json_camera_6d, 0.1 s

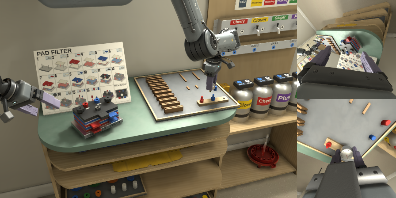R 304 -65 1370, 1 86 51, 52 -44 73, 39. L -340 28 924, 50 38 78, -86 25 43, 94. Base. Camera 735, -1 -86 -51
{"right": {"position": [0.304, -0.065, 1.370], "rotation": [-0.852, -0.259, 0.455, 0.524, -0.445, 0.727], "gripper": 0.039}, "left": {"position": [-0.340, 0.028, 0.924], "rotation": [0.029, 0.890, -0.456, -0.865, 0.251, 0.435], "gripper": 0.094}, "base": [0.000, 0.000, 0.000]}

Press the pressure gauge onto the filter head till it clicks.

{"right": {"position": [0.253, -0.076, 1.377], "rotation": [-0.803, -0.296, 0.517, 0.596, -0.421, 0.684], "gripper": 0.029}, "left": {"position": [-0.340, 0.028, 0.923], "rotation": [0.029, 0.889, -0.456, -0.864, 0.252, 0.435], "gripper": 0.094}, "base": [0.000, 0.000, 0.000]}
